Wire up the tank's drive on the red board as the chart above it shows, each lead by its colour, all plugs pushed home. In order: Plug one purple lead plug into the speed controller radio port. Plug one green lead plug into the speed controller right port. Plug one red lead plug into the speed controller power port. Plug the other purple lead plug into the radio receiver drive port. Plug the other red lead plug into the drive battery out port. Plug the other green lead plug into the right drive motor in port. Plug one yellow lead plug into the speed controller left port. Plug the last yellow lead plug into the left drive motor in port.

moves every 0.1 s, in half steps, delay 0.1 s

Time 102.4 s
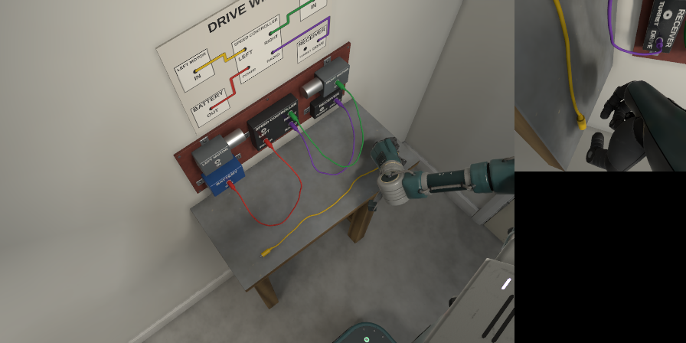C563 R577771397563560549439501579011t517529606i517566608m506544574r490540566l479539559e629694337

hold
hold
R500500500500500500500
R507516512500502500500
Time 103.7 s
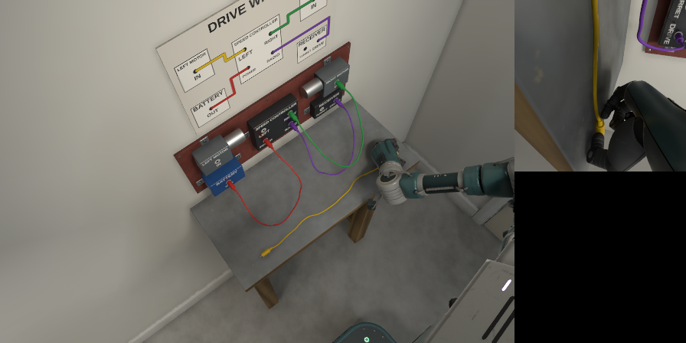C563 R579779401564560548439500580009t517530606i518564608m506544574r490540566l479539559e626698337

R499500496t500502500i500495500
Rt500502500i500495500
Ri501495500
Rt500503500i501494499
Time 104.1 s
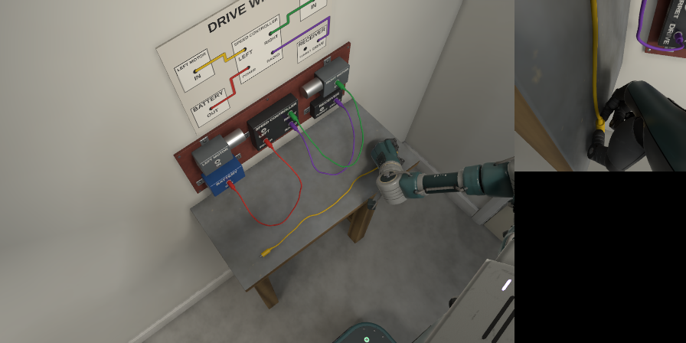C563 R579779401564560548439500580004t517533606i518560608m506544574r490540566l479539559e626698337

R501500496t500499500i500498499
R501494496t501502498i501496497m500500499r500500499l500501499
R501484496t501507496i502493495m500500497r500500497l501500498
R501472498t501508496i502492496l501500497
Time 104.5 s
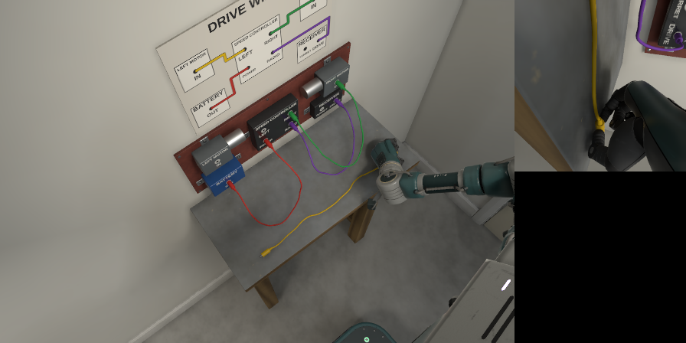C563 R579779401564560548439500580003t518533606i518558608m506544574r490540566l479539559e627698337

R501470498t500504498i500496498m500500497r500500497l501501497
R499480498t500502499i500497499m500500497r500500497l501500497
R499490498m500500497r500500497l500500498
Rm500500497r500500497l500500498
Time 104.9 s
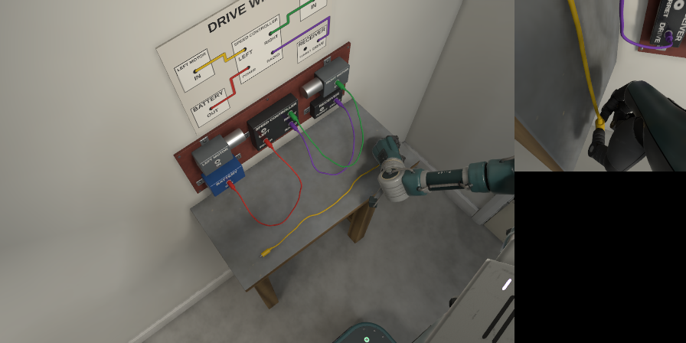C563 R579774401564560548439500580002t518534606i519558608m506544569r490540561l479539555e629695337

Rt500504499i501495498m500500497r500501497l500500498
R499494496
R498470483i500495498m500500497r500501498l500501498
R494444467501496498500r500501499l500501499
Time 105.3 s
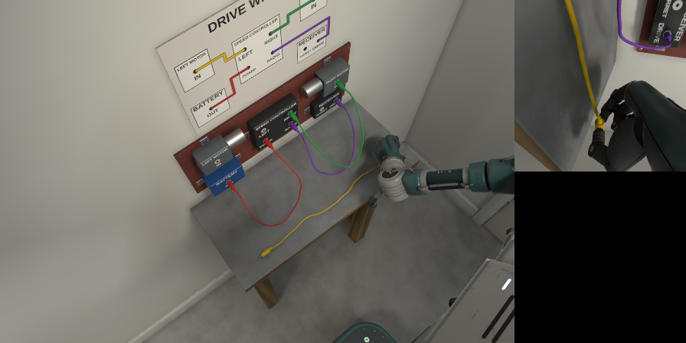C563 R579773400564560548439500580002t518534606i519558608m506544566r490540558l479539553e630694337

R471424453499482489500t500503499i500496498m500501498r499501499
R446416446497468481500t500504498i501495497r499502499l500501499
R425418449497458474500t500505498i501494497
R413426454496452470500t500506497m500500499l500501499e489480518
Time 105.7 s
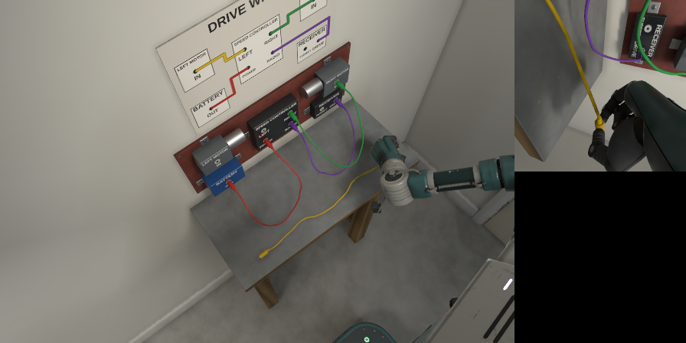C563 R571757391560555558427508568002t518534606i518558608m506545564r490542557l478541552e633688338

R406432458494450467500t501507497i502493496r500501499
R403436459494448467500i502492496
R400442463494446467500
R397446466494444467500t501508496
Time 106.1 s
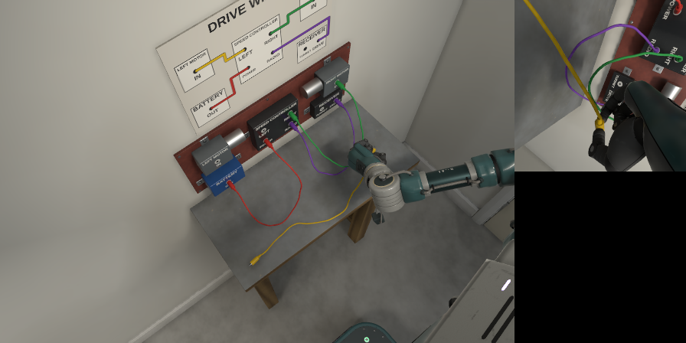C563 R553743384548546575413526541002t518534606i519557608m506545563r490543556l478542551e629686341

R394448469496444468500
R393452473496444468500e444488532
R392456477494444467500
R391458483494446467500
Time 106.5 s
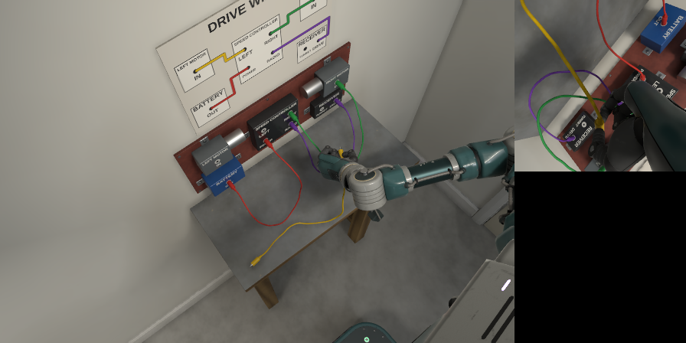C563 R527731378521539590414552498002t518534606i519557608m506545563r490543556l478542551e614685349

R387460488496450470500
R385464496495454472500
R386474509496458476500
R393482521497464481500
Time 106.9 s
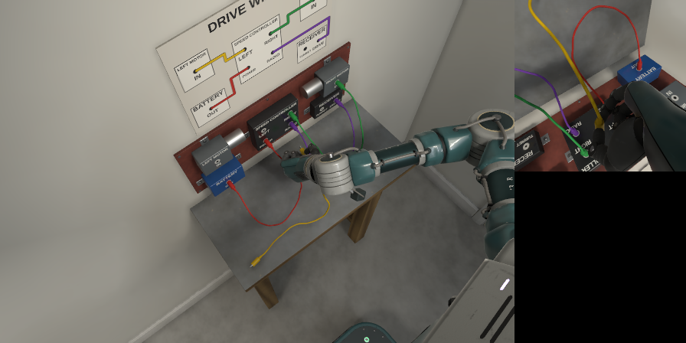C563 R501723377497540591435568467002t518534606i519557608m506545563r490543556l478542551e594681355

R417492530499480489500
R444500531
R474502518
R495500505
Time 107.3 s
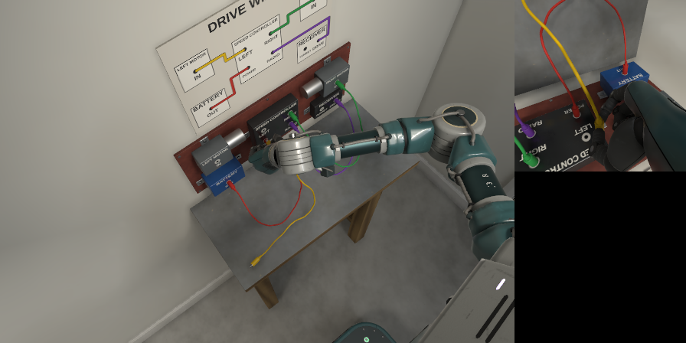C563 R485723383488542590444572459002t518534606i519557608m506545563r490543556l478542551e582680356

Rt501506497i500493496
R501498496500498500500t501504498i500496497
Rt501503499i500496498m500500501
Rr500499501l501500501
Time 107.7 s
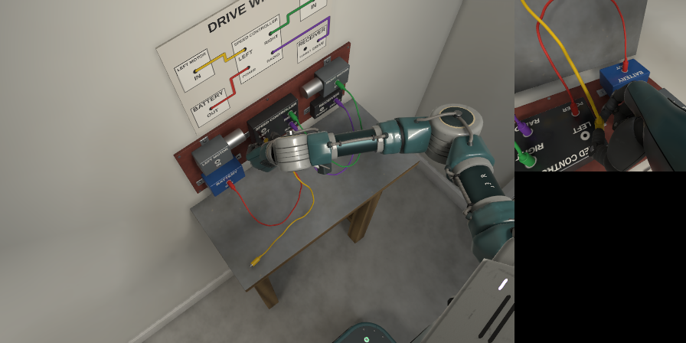C563 R485723383488542590444572459002t518534606i518558608m506545563r490543556l478542551e583680356

Rm500500502
hold
R502502501
R504510507498502499500
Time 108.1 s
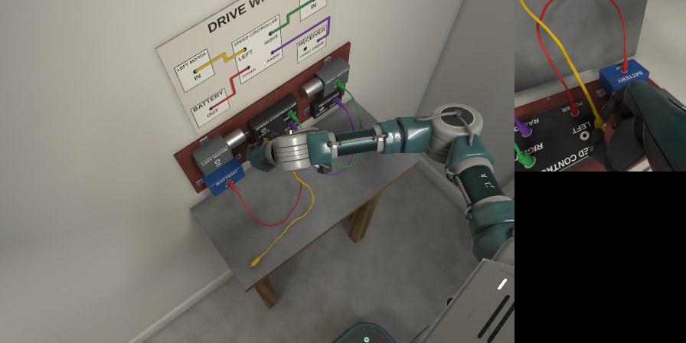C563 R485723383487542590444572459002t519534606i518557608m506545565r490542557l479542552e583680356

R506518516497502497500
R504522524495502497500
R501520527495500497500e494496500
R496512524
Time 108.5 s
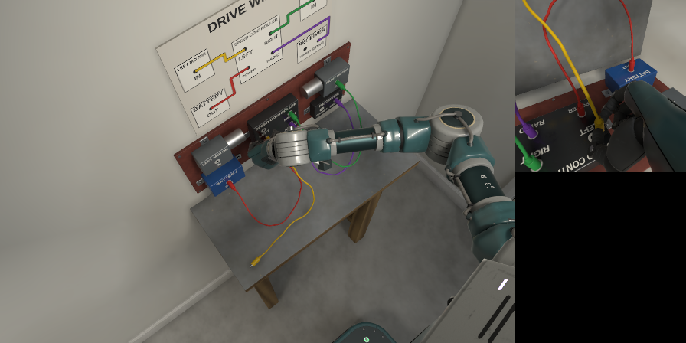C563 R486727388489545589445572457002t519534606i518557608m506545565r490542557l479542552e582680356

R493504519
R491500512
R491498510
R492498506
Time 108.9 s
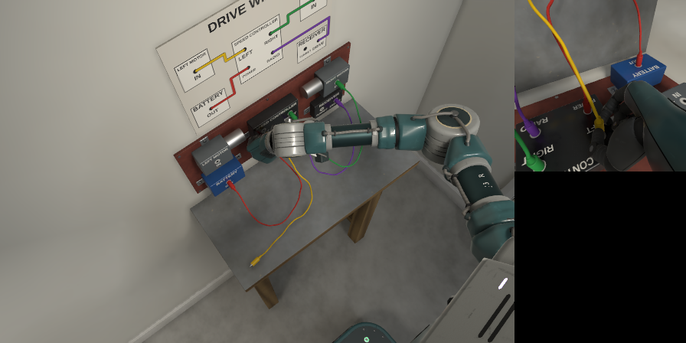C563 R484728392489546588446572456002t519534606i518557608m506545565r490542557l479542552e581680356

R495498505t499504498r500500501l500499501
R495498503t499505498
Ri501495498m500500499r500501499l500500499
Rt499506497i501494497
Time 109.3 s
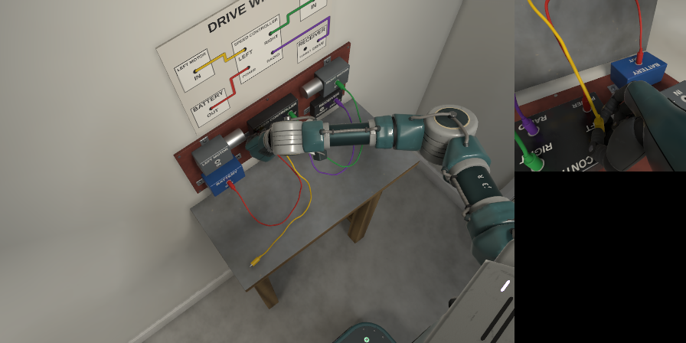C563 R484728393489546588446572456002t519534606i519557608m506545565r490542558l478541553e580680356

Rt499507497i501493497m500500498l500501499
Rt499509496i501492496
R496498501498502499500t500515492i503486492m500500501
R496496499497502497500t501522487i504481487m500500501
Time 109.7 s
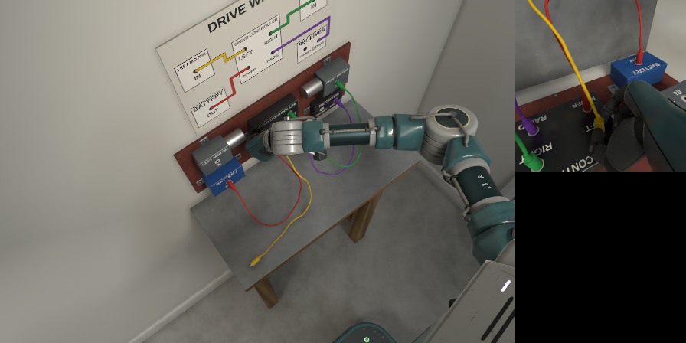C563 R484728393489546588446572456002t519534606i518557608m506545563r490543557l478542551e580680356

R495496503i504480487
R492496508t501522486i505480486m500500499
R489496511
R486496513t501520488i504481488
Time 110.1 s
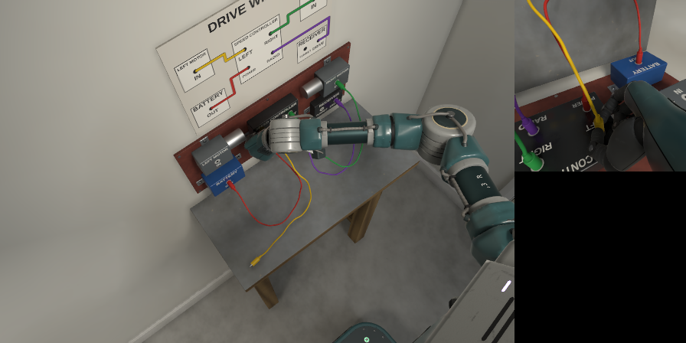C563 R483728393491547588447572455002t520534606i519557608m506545564r490543557l478542551e578680356

R489496511t500510495i502491495
R496498507t499500500i501500500m500500501
R506500493t499499500i500501500
R511500482t499498500i500502500
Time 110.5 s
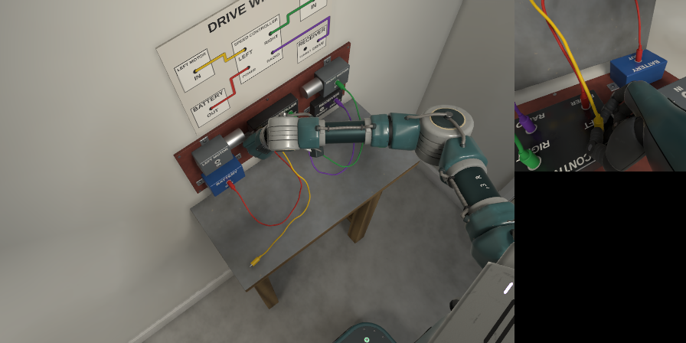C563 R482728394490547588447572455002t521534606i519557608m506545563r490543557l478542551e578680356

R517498474t499497501i499502500
R520496470t500496500i500504500
R514496477t499494501i499507500m500499504r500500503l501498502
Rt498497500m500500506r500498506l500499503
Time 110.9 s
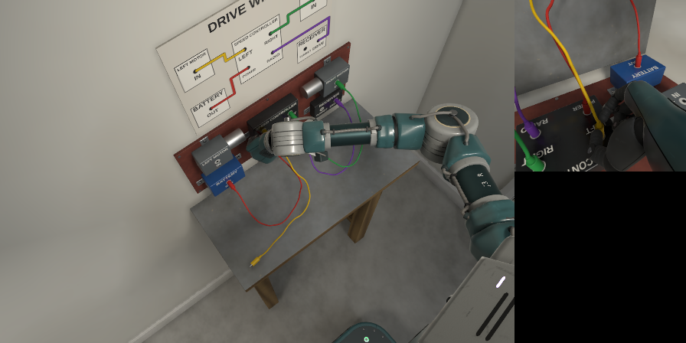C563 R486728390490547588446572456008t520530607i518561608m506545564r490543557l478542551e582680356

Ri499503500m500500506r500499504l501498506
Rm500500506r500497504
R499500496t500502500i500499500m500499505r500499505l501499505
Rt500505500i501495500
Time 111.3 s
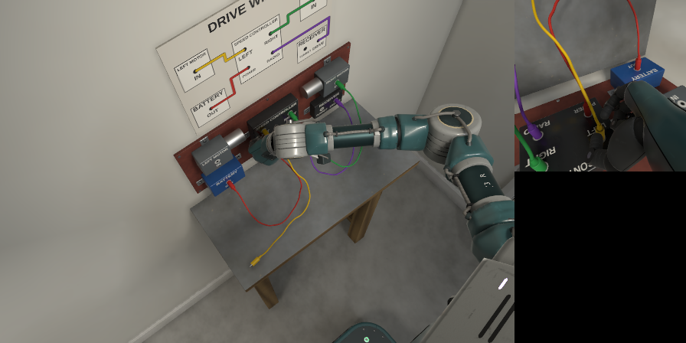C563 R486728390491547588446572456012t518528607i517566608m506544572r490540562l479539557e582680356

R500504494l500500502
R499504496t500504500i501495500
Ri500495500
Ri500495500
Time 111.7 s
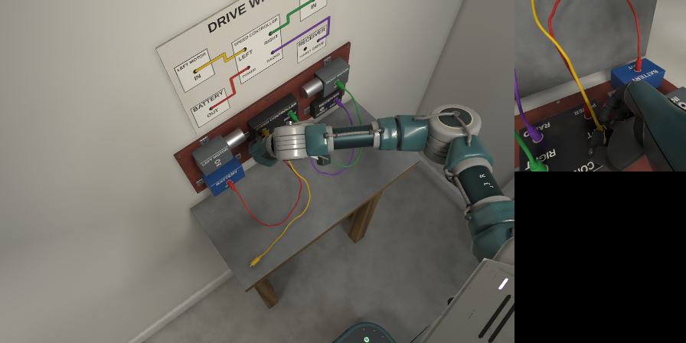C563 R486729389491547588446572456005t518532607i518561608m506543574r490540566l479539560e582680356

Rt499502500i500495500
Rt500503500i501495500
R499498498t500504500i501495500
R498498501
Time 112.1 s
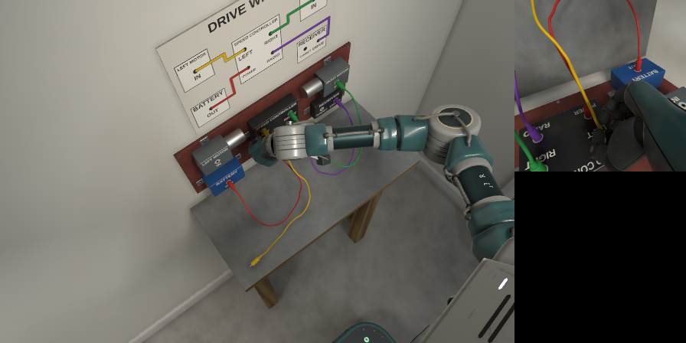C563 R486729390491547588446572456000t517535607i519555608m506543574r490540566l479539560e582680356

R495498503t500502498i500497498
R492496506t500508495i501492495m500500497r500500497l500500498
R492496508t501512492i502488492l501500497
R491496510t501513493m500500497r500500497
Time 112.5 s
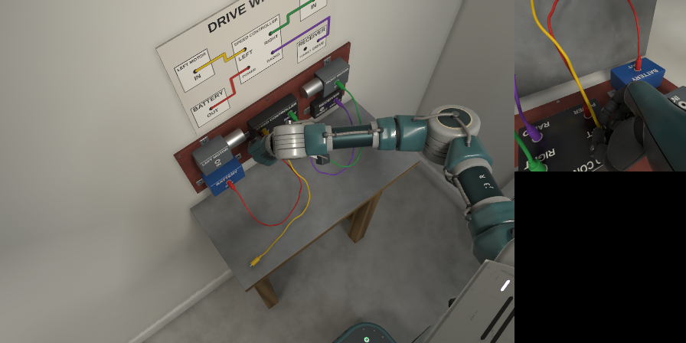C563 R485729390491547588447572456000t519535606i519553608m506543573r490540565l479539559e581680356

R491496512m500500497r500500497l501501497
R490496514m500500497r500500497
R488496515m500500497r500500497l500500498
Rm500500497r500500497l500500498
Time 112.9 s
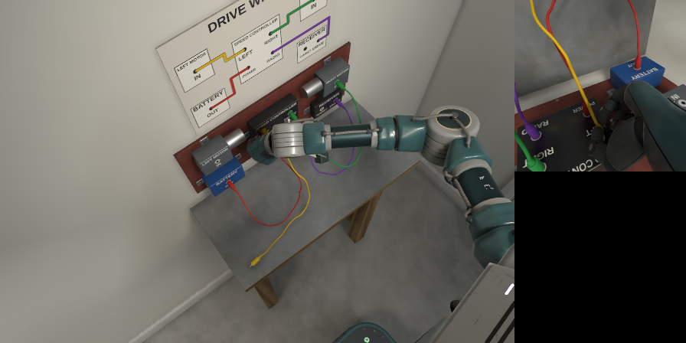C563 R485728390491547588447572455000t520535606i520553608m506543569r490540561l479540555e580680355

hold
Rm500500497r500501497l500501498
hold
hold
R494498509m500501498r499501499l500501498
